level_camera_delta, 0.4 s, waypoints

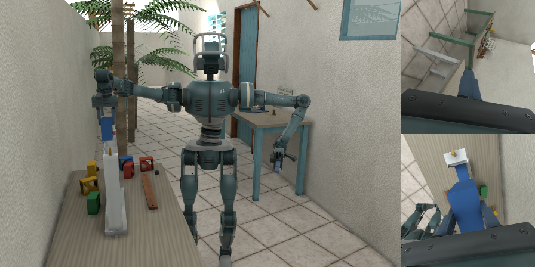R -429 354 1448, -1 100 1, -97 -1 -24, 48. L 394 636 1555, -27 34 -90, -10 -94 -32, 0. Base. Camera 865, 0 27 96, 100 0 0

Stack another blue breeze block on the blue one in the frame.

R499497503500500500490 L500499502500500500500 B530503523
